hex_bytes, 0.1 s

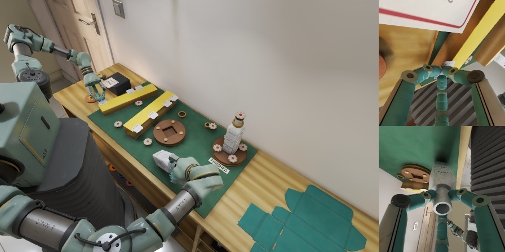R -23 703 417, -39 71 59, -92 -24 -32, 23, tips 0 -19 146, 16 11 146, -17 11 146. L -476 838 926, 42 71 -57, 91 -35 22, 6, tips 0 10 146, 9 -5 146, -10 -6 145. Base. Camera 898, 3 75 66, 100 -4 0

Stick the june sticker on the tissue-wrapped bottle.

800800800800800800F198008008008008008008008008007EF80B805800800800FCE800800800800800800800800800800800800
